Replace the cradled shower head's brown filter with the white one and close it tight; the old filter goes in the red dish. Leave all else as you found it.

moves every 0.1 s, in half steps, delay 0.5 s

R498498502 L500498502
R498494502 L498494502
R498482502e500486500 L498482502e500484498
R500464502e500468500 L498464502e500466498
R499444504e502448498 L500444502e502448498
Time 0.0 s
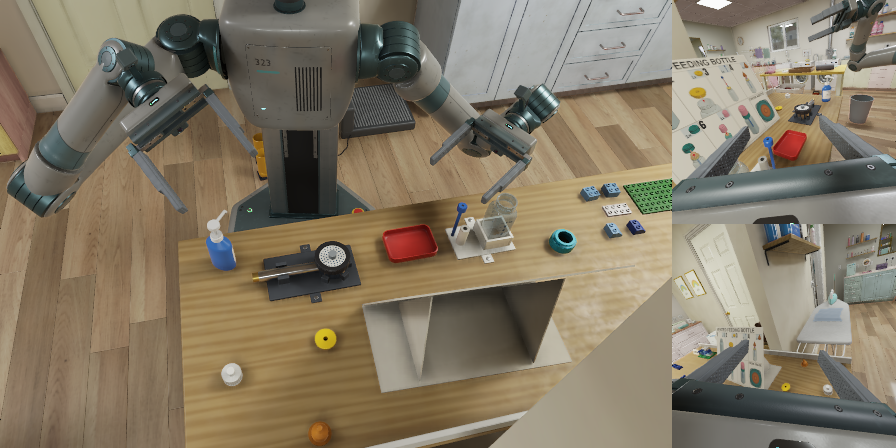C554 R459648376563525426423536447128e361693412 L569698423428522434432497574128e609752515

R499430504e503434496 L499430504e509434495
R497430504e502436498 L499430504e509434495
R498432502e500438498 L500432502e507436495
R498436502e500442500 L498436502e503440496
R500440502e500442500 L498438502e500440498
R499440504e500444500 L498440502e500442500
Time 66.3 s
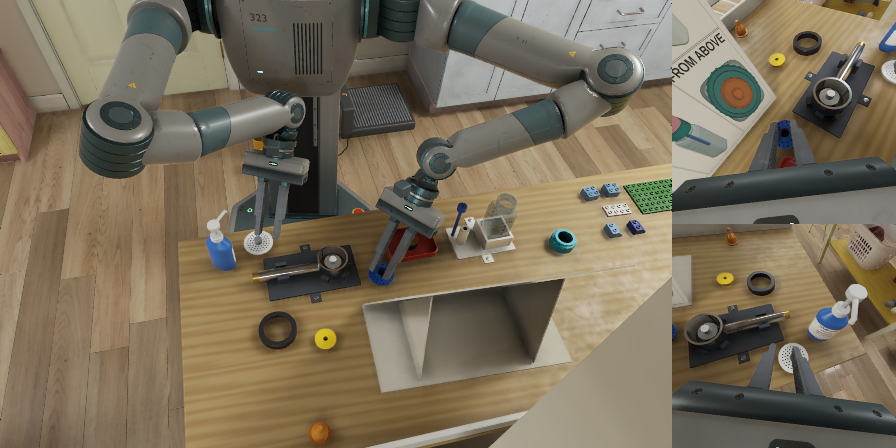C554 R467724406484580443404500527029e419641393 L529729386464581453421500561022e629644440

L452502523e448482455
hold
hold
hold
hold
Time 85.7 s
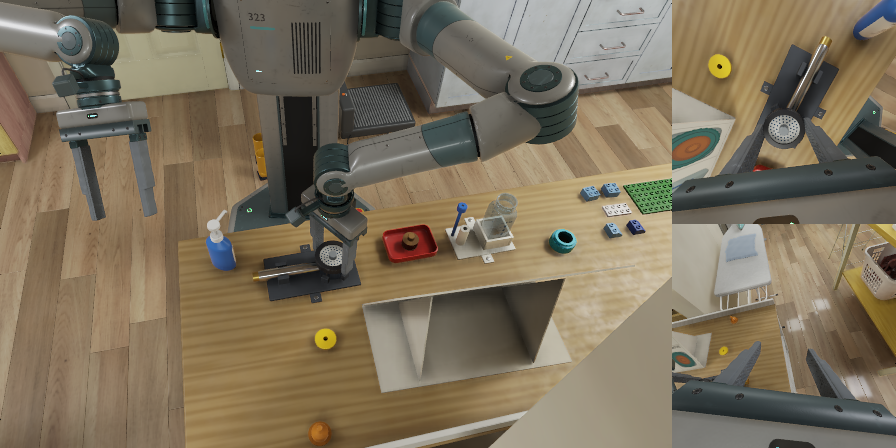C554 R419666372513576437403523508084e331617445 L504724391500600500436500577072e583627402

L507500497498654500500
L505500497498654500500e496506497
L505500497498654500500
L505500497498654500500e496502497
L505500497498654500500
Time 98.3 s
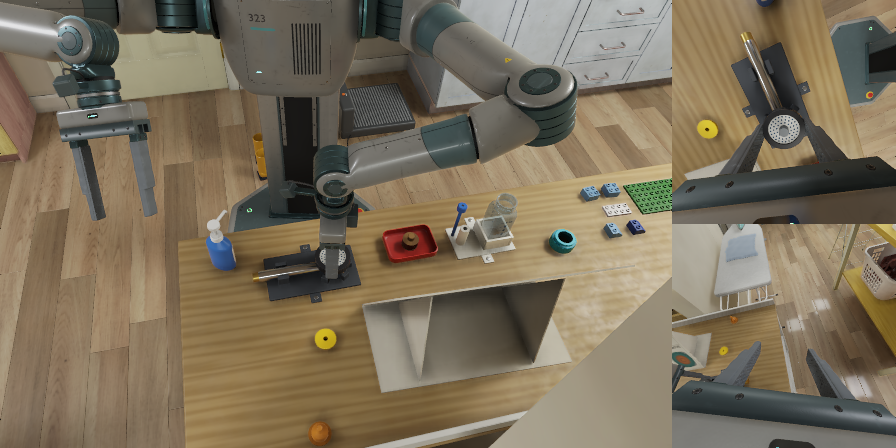C554 R419666372513576437403523508084e331617445 L504725391500600500513500599072e583629402

L502500498498618500500e500498500
L504500499498586500500
L504500499498560500500
L502500498498548500500
L502498498498544500500
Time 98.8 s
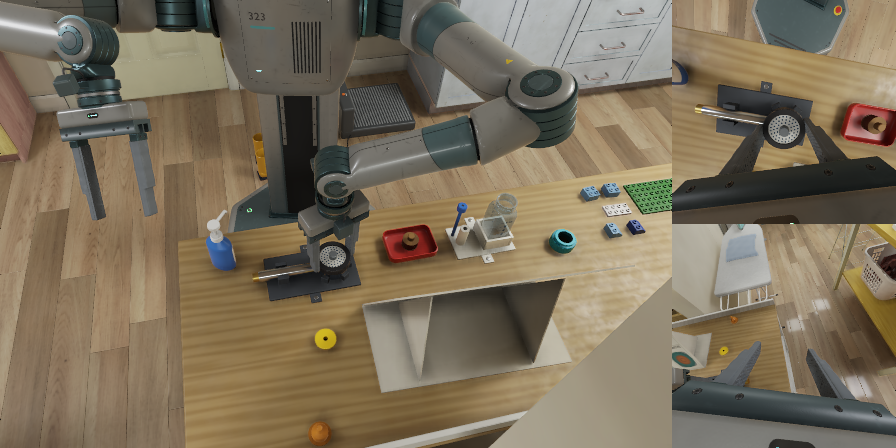C554 R419666372513576437403523508084e331617445 L504725391500600501591500542072e584629402

L502498498498542500500
L502498498500540500500
L502498498498540500500
L502498498498540500500
L502498500498540500500
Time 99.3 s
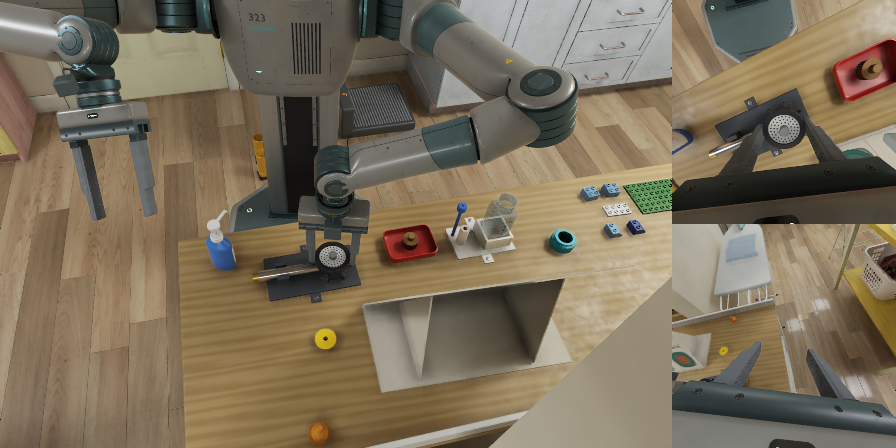C554 R419666372513576437403523508084e331617445 L504725391500600500600500490072e584629402

L502498498498540500500
L502498498498540500500e498494500
L502498498498540500500
L502498500498542500500
L502498500498544500500
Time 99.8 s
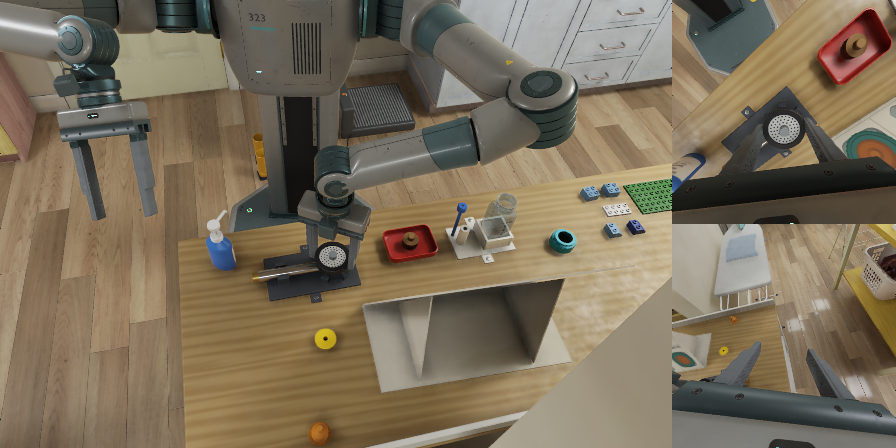C554 R419666372513576437403523508084e331617445 L504725391500600501594500467072e584630402

L502498500498544500500
L502498502500500500500
hold
hold
hold
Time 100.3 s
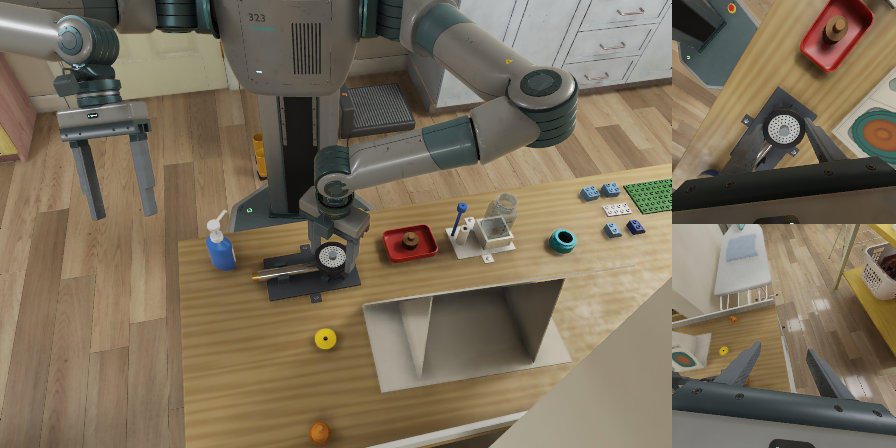C554 R419666372513576437403523507084e331617445 L504725391500600501583500444072e584629402

hold
L502498502500500500500
hold
hold
hold
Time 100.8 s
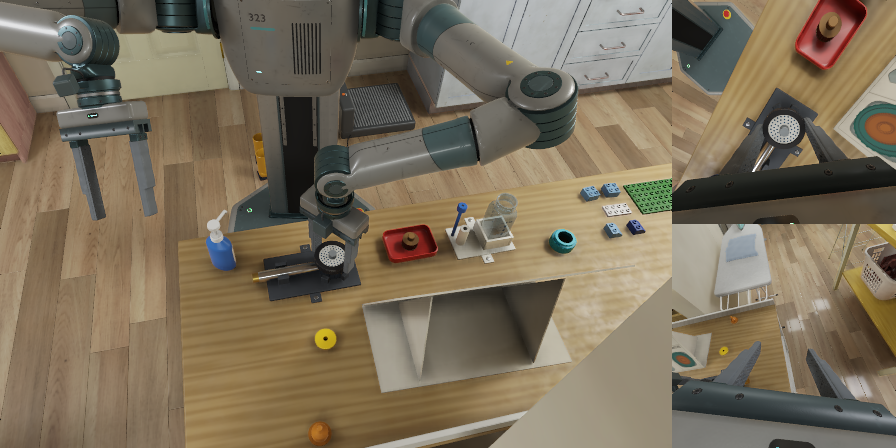C554 R419666372513576437403523508084e331617445 L504725392500600501580501440073e584630402

hold
L502498502500500500516
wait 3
L502490500500496500500
L502470498498494500500
L502450498496490501500
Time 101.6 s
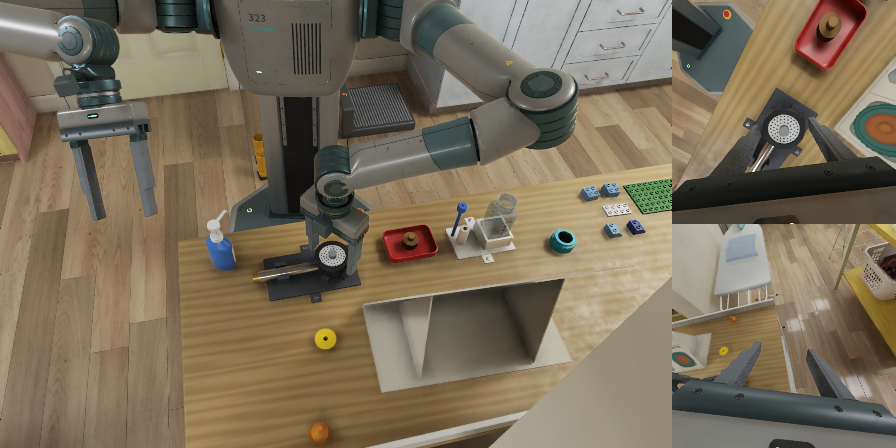C554 R419666372513576437403523508084e331617445 L504725392500600501580501440089e584630402

L500438498489484504500
L498436498483476507500
L496440497476468508500
L495444495474466510500
L493446493474464512500e512462516
L493446491474464514500
L492446489475464516500
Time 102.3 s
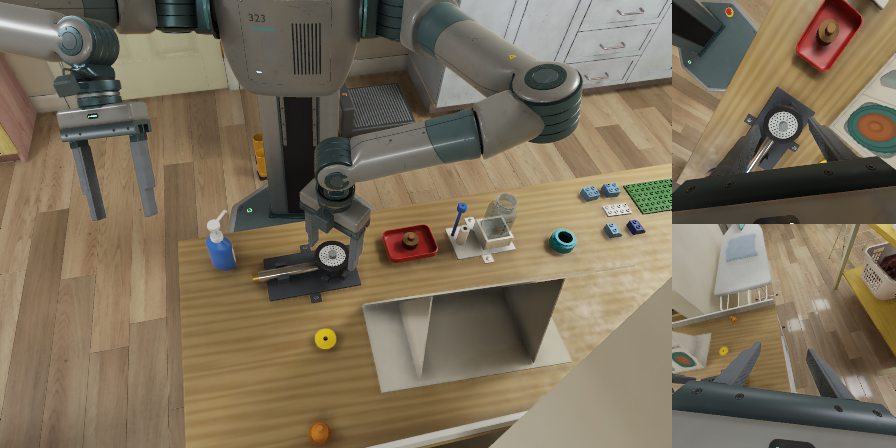C554 R419666372513576437403523508084e331617445 L504719391499600499582500443089e585627403

L492448487475464516500
L492452485477466517500
L492460485479472515500
L492470485484478514500
L494480487488484510500
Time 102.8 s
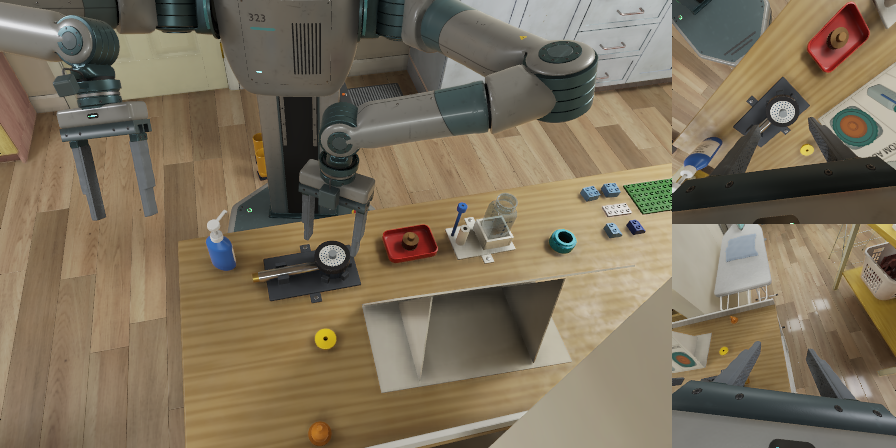C554 R419666372513576437403523508084e331617445 L503710390495599484592498461089e588619406

hold
hold
hold
hold
hold
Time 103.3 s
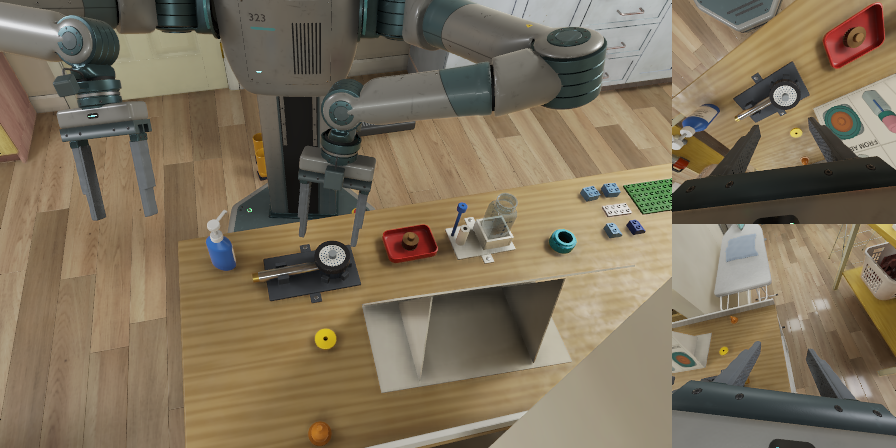C554 R419666372513576437403523508084e331617445 L501700387490594466598504483089e590616409

hold
hold
hold
hold
hold
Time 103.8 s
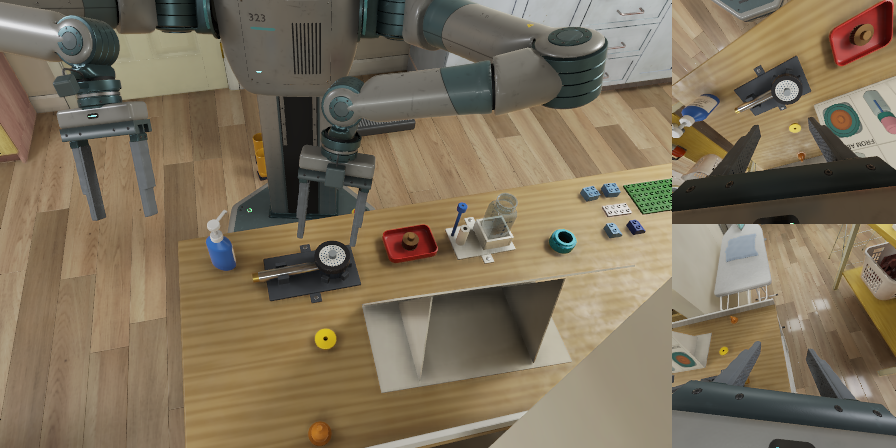C554 R419666372513576437403523508084e331617445 L501699386489592463599507487089e590616409

hold
hold
hold
hold
hold
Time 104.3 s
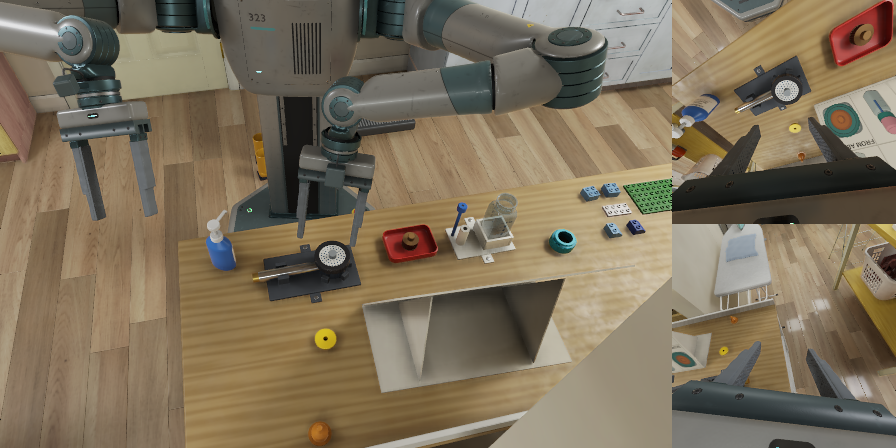C554 R419666372513576437403523508084e331617445 L501699386489592463599507487089e590616409

done
